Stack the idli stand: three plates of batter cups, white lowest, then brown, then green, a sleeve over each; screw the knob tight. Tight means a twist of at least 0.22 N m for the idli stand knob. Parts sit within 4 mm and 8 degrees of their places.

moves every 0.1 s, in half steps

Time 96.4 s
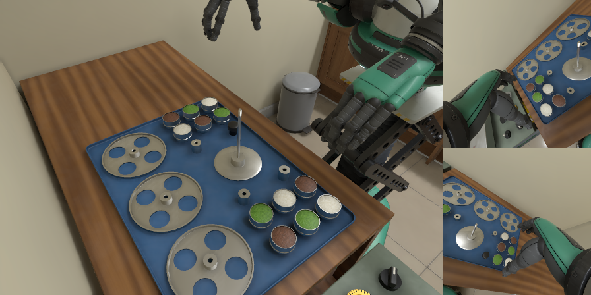C544 R507568417499600499411499455096t515488623i521606624m504606625r487607622l472604602e524554506 L555581342499600500589501545096t515512623i521394624m504394625r487393622l472396602e642571313

hold
Lm500502500
Li498500500m500519499r500511501l500502501
Li496500500m500544485r500542494l502524507
Li495500500m501556462r502564467l506554496
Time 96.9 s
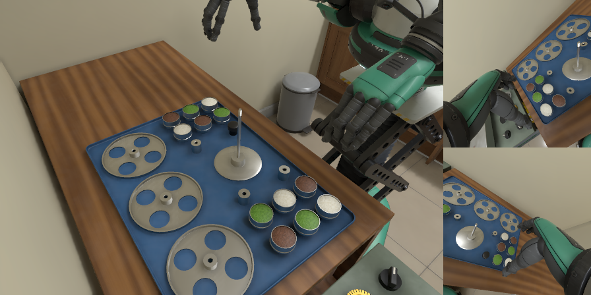C544 R507568417499600499411499455096t515488623i521606624m504606625r487607622l472604602e524554506 L555581342499600500589501545093t515512623i519394624m504414623r487408622l472401605e642571313

Lm502543456r503553448l507562468
Li498500500m502520467r502525452l504540454
Lm501505486l502514464
Lm501502493
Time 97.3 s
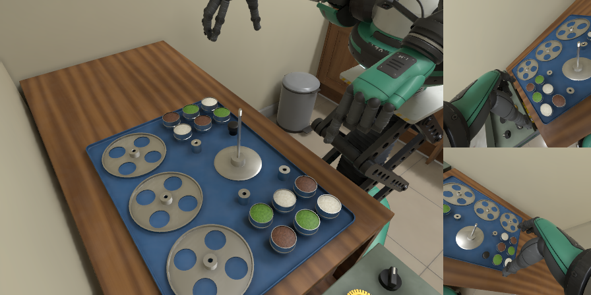C544 R507568417499600499411499455096t515488623i521606624m504606625r487607622l472604602e524554506 L555581342499600500589501545071t515512623i516395624m506457579r490460568l478462565e642571313

Lm500500495r500500498l501500497
Rm500498500 Lr500500499l501500498
Ri498500500m500481499r500489501l500498501 Ll501500498
Ri496500500m500456485r500458494l502476507
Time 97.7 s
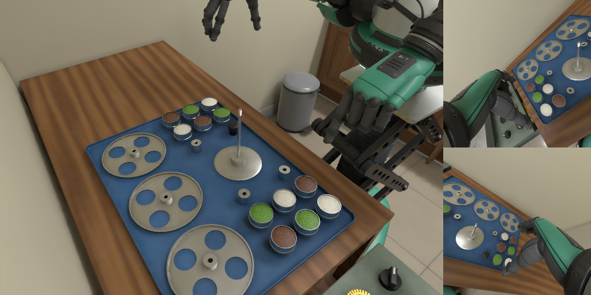C544 R507568417499600499411499455096t515488623i521606624m504602625r487605622l472604602e524554506 L555581342499600500589501545072t515512623i516395624m506456574r490460567l479462562e642571313

Ri495500500m502444462r502436467l506446496 Ll500500498
Ri496500500m502457456r503447447l507438468
Rm502480467r502475452l504460454
Rl502486464 Ll500499499
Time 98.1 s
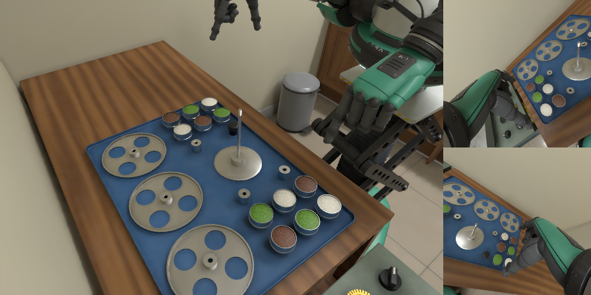C544 R507568417499600499411499455072t515488623i516605624m506544582r490540574l478538578e524554506 L555581342499600500589501545072t515512623i516395624m506456574r490460566l479462561e642571313

Rm500498493
Rm500500495r500500498l501500497
R501500499r500500499l501500498
R504502496497500497500l501500498
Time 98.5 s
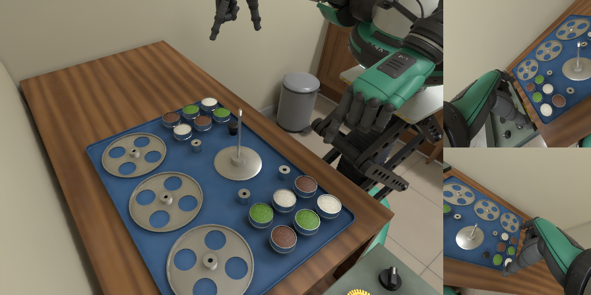C544 R508568416499600499411499455072t515488623i515605624m506543574r490540567l479538563e524554506 L555581342499600500589501545072t515512623i516395624m506456574r490460566l478461560e642571313

R510508490493500490500
R518512481488502483500l500500498e500502503
R526516473485502475500e500500503
R533518465481504468500e500500500
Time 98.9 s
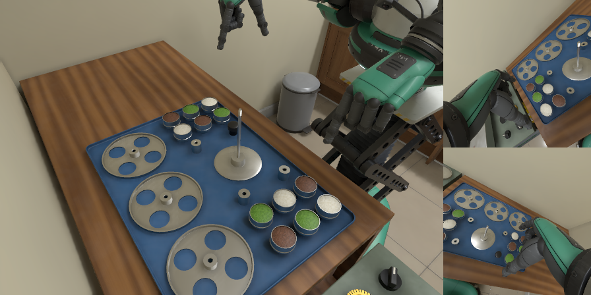C544 R513571411514598490411508456072t515488623i515605624m506544574r490540566l479538561e523555506 L555581342499600500589501545072t515512623i516395624m506456574r490460566l478461560e642571313

R540518461475508459500l500501499e500506503
R547514457472512451500e500506503
R553510454471514441500e500506503
R557500449468520433500e501502504
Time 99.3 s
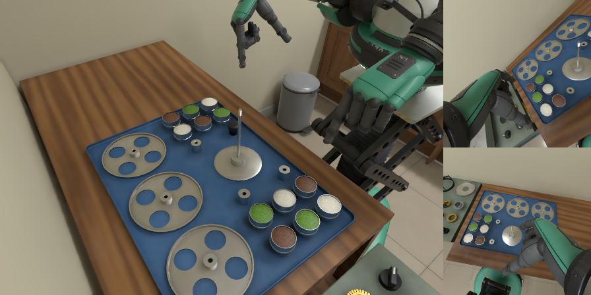C544 R523573402543586471414529459072t515488623i515605624m506544574r490540566l478539560e523556507 L555581342499600500589501545072t515512623i516395624m506456574r490460566l478461560e642571313

R556488445469526423500e500506506
R550474445469532414500e500508503
R539462446471538406500e500510506
R520450447474546394500e502506507
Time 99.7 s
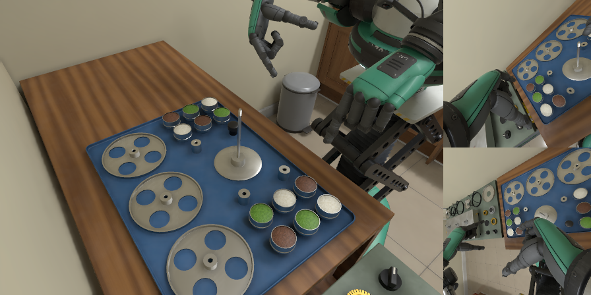C544 R535566389572538442436569465072t515488623i515605624m506544574r490540566l478539560e523557507 L555581342499600500589501545072t515512623i516395624m506456574r490460566l478461560e642571313

R496444449478550384500e500512506
R468440452481554379500e500512506
R436446457485558372500e500512506
R407456466488560366500e500512506
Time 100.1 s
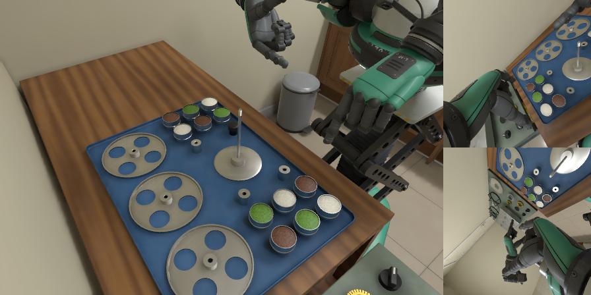C544 R525550377536463414511593464072t515488623i515605624m506544574r490540566l478539560e523559508 L555581342499600500589501545072t515512623i516395624m506456574r490460566l478461560e642571313

R384470477488562363500e500510503
R365488490489562362500e500510503
R359506503488562363500e500508503
R362520514485560366500e500502500
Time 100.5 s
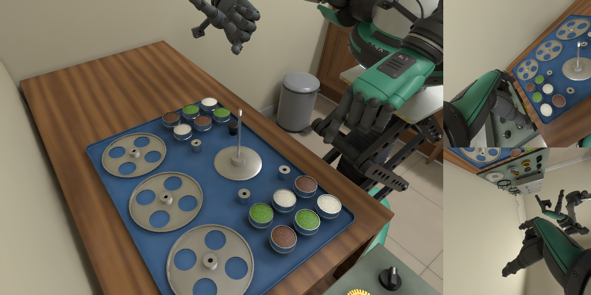C544 R493548375452461421565544438072t515488623i515605624m506544574r490540566l478539560e523561509 L555581342499600500589501545072t515512623i516395624m506456574r490460566l478461560e642571313

R373530522481558370500
R392534526479556377500
R414536528479552383500e497494489
R438534527480548391500e497496489
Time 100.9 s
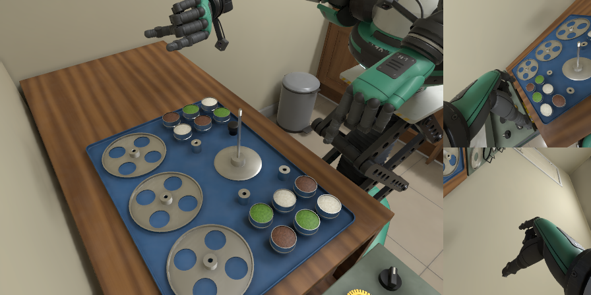C544 R469558382414517452544478413072t515488623i515605624m506544574r490540566l478539560e523560507 L555581342499600500589501545072t515512623i516395624m506456574r490460566l478461560e642571313

R459534525481546399500
R481530523484544404500
R496530521488540411500
R505530524494536419500
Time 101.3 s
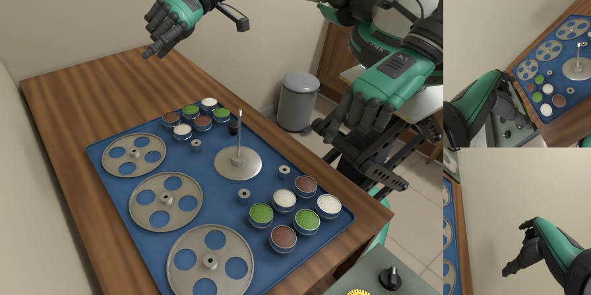C544 R466568388433569471491454412072t515488623i515605624m506544574r490540566l478539560e522558504 L555581342499600500589501545072t515512623i516395624m506456574r490460566l478461560e642571313

R510530527499534426500
R512530534503532433500
R508532541507528440500
R504530548513524449500
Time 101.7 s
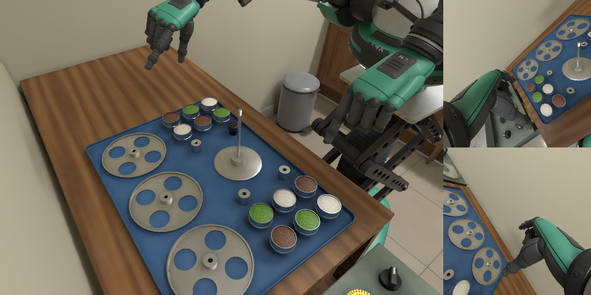C544 R469576396468594485452470417072t515488623i515605624m506544574r490540566l478539560e522556502 L555581342499600500589501545072t515512623i516395624m506456574r490460566l478461560e642571313

R501528551515518456500
R498524551515514464500
R497520547515510470500
R498514540512508476500
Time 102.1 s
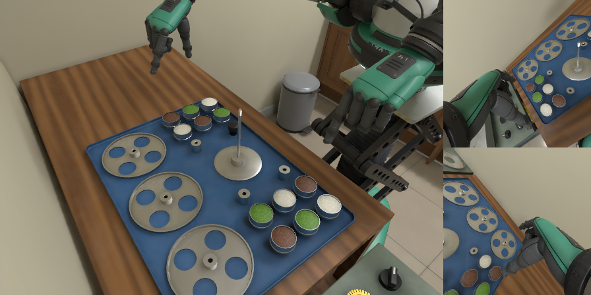C544 R470581407493600497440493421072t515488623i515605624m506544574r490540566l478539560e522556503 L555581342499600500589501545072t515512623i516395624m506456574r490460566l478461560e642571313

R499508530508506483500
R500506520505504489500
hold
R500500503
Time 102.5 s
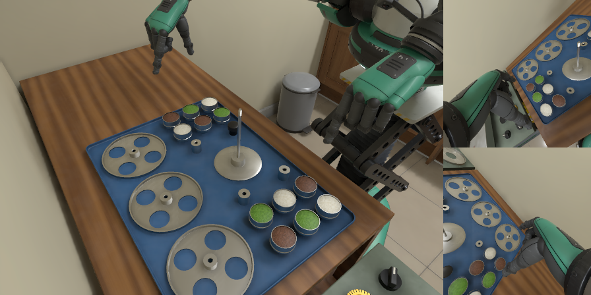C544 R470582411500600500437500422072t515488623i515605624m506544574r490540566l478539560e522556503 L555581342499600500589501545072t515512623i516395624m506456574r490460566l478461560e642571313

hold
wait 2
R500518500500496500500t500505501i500490501 L483496503501500501500t500495501i500504501
R500542500500490500500t500510501i500485501 L462496505504498501500t500490501i499510501
R497572500500482500500t500511501i500484501 L435494507506498503500t500489501i500511501
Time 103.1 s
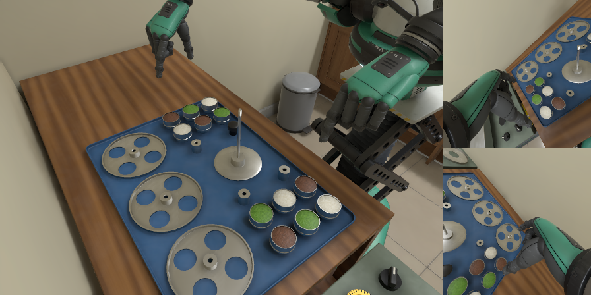C544 R471585411500600500439500421066t515490624i515600625m506544574r490540566l478539560e522558503 L553580343499600501589501545068t515510624i516397625m506456574r490460566l478461560e638572313

R497592500500476500500t500513500i500494500 L414494509507498504500t500487500i500513500
R500604500499470499500t500504500i500497500 L401494510509496506500t500488500i500513500
R501606499499466499500t500506501i500492501m500500499r500500499l501500499e500542503 L397498509510496507500t500487500i500513500
R500604500500466500500t500503500i500497500m501500500l501500500e500538497 L398506510511496508500t500486500i500513500
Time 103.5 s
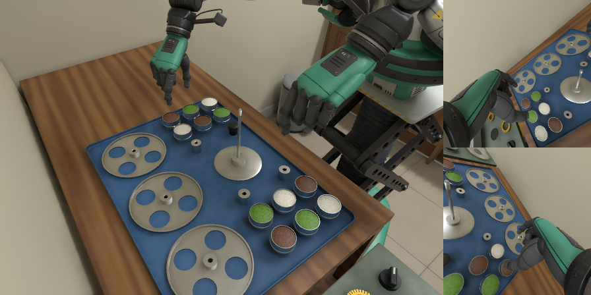C544 R470608410500600500459500409048t515502624i515587625m506544574r490540566l479539560e522567504 L531579345496600508588500547041t515493624i515416625m506456574r490460566l478461560e620574317

R500596500500470500500t500505500i500496500 L401520510513494510500t500495500i500504500r500500499
R501578499500478500500t500511500i500492500m500500498r500500498l500500498 L410542507516494510500t500491500i500508500m500500498r500500498l501500498
R501556499500486500500t500502500i500502500m500500501r500500501l499500500 L417560506516494510500t500499500i500503500m500500501r501500500l501500500
R501532501500492500500r500500501l500500501 L422570506514494511500t500498500m500500501e472530520
